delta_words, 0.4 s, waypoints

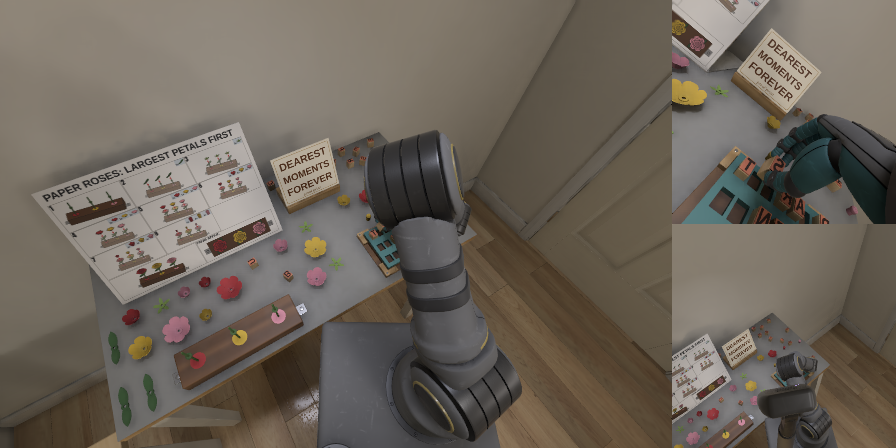R 121 662 430, -20 98 6, -48 -15 86, 15, tips 13 25 104, 20 52 106, 5 52 105. Base. Head 1 57. Camera 737, 0 84 54, 100 0 0

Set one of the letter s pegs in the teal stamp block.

R left 1 down 19 tipaway 1 tipleft 1 close 14t501514496i499493498m500493497
